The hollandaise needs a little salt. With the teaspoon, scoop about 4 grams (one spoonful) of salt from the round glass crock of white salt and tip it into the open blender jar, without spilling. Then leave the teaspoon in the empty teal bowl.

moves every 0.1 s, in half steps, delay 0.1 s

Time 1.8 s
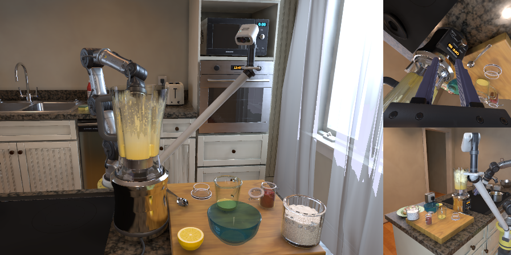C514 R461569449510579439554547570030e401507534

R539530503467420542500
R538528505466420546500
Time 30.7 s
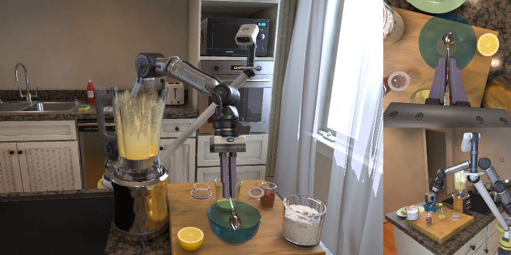C514 R524586405503594467403495476006e470510473

R498520499
R500512500
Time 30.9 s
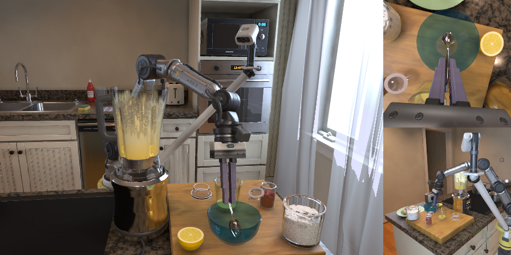C514 R524589405504595468403496476006e470511472

R500508500
hold
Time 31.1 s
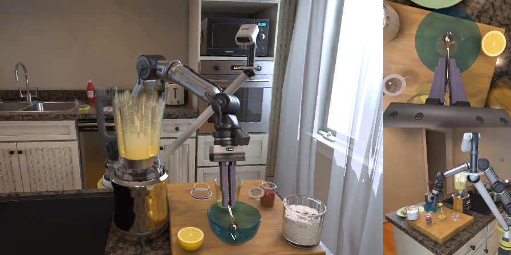C514 R524590405504595468403496476006e470511472

hold
hold
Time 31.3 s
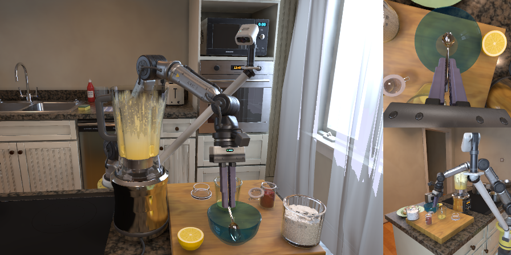C514 R524590405504595468403496476006e470511472

R500500500500500500512
hold
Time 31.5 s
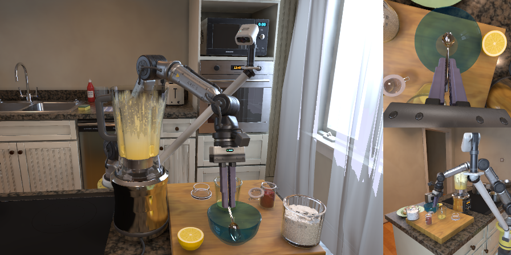C514 R524590405504595468403496476006e470511472

hold
hold
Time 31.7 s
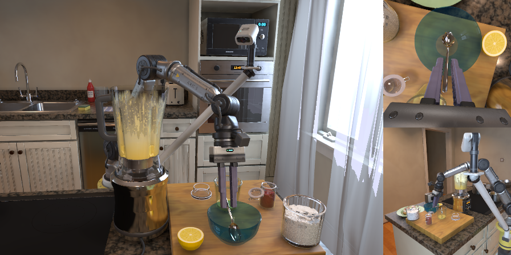C514 R524590405504595468403496476018e470511472

R499496502
R501490502
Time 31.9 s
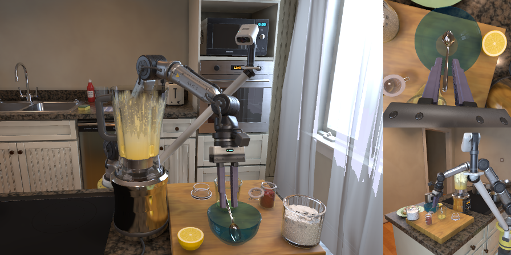C514 R524590405504595468403496476018e470511472

R501480504500500500526
R500468506
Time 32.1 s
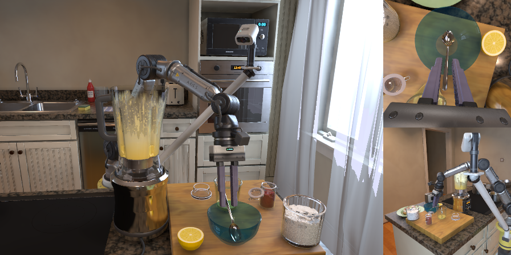C514 R524589405504595468403496476018e469510473

R499456510496500499533
R498452514490500497500
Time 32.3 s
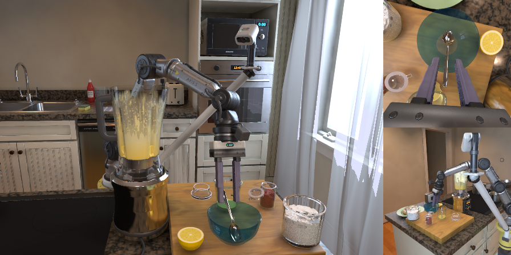C514 R524585406504595468403496476044e468509475

R497456516485500496515
R497460516479502494500
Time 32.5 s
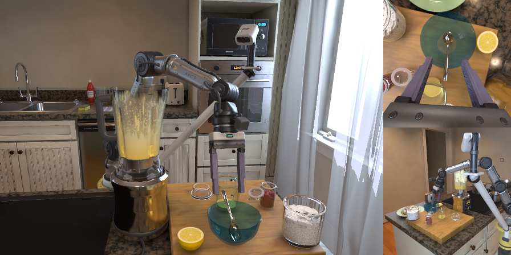C514 R524579408505593463403496476062e466506479

R496464515474502490511
R497466516472500490500
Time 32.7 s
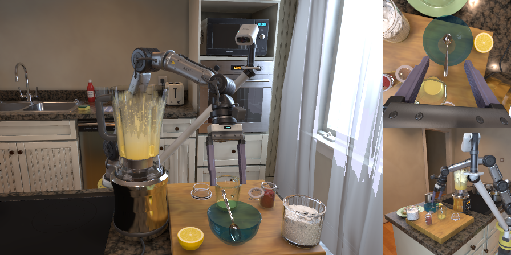C514 R523574410509588453403497477077e462503484

R497468518474500490503
R499470516476500491500
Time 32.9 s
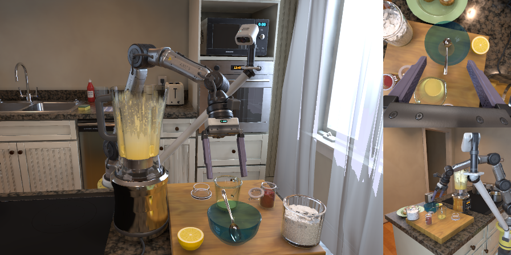C514 R523572411511583446403498477080e458501488

R499474512479500494500
R497482510487502496500
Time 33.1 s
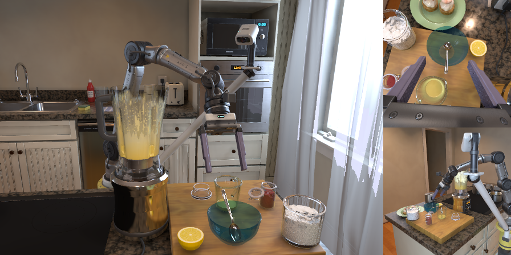C514 R523568413514577437403500478080e456499491

R498492506492502498500
hold
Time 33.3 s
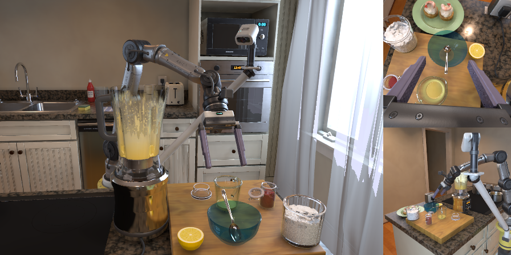C514 R523567414514575435402500478080e455499493

R500500500
hold
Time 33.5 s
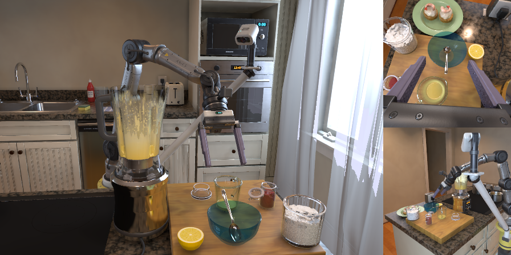C514 R523567414514574435402500478080e455499493

hold
hold
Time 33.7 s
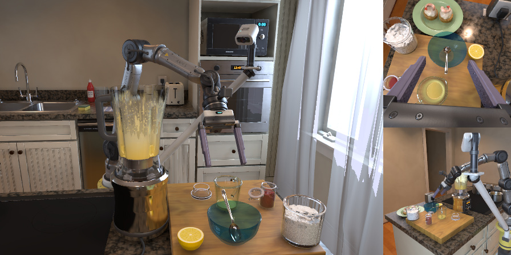C514 R523567414514574435402500478080e455499493

hold
hold
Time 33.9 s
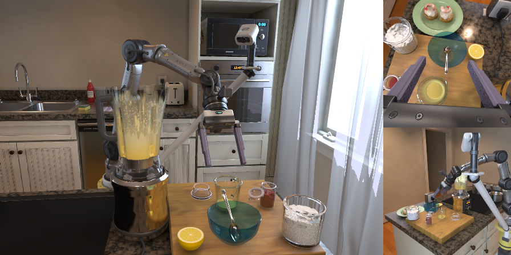C514 R523567414514574435402500478080e455499493

hold
hold
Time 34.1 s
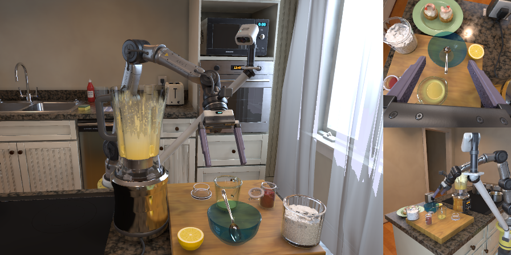C514 R523567414514574435402500478080e455499493

hold
hold
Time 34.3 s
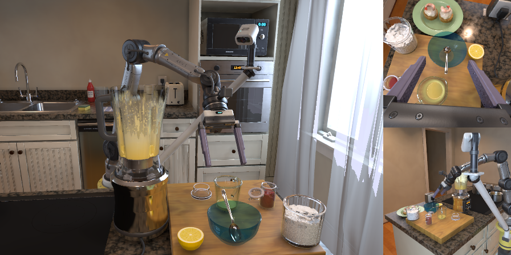C514 R523567414514574435402500478080e455499493

hold
hold
